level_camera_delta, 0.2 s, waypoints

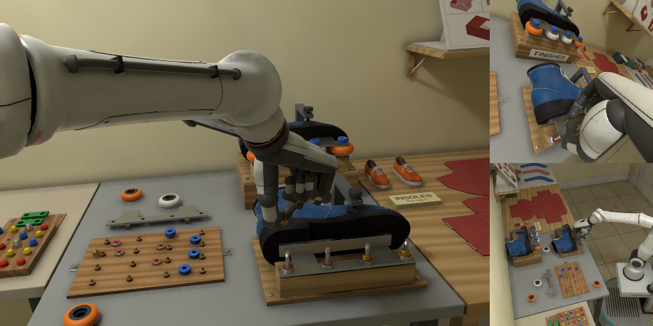R 53 364 617, -1 100 1, 63 0 78, 0, tips 24 52 155, 26 80 157, 9 64 89, -15 61 79, -31 60 72. Base. Camera 516, -2 38 93, 100 5 0

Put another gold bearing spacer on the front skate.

R536512492500518498501t502510496i502491495m500500500r500500500l501500500
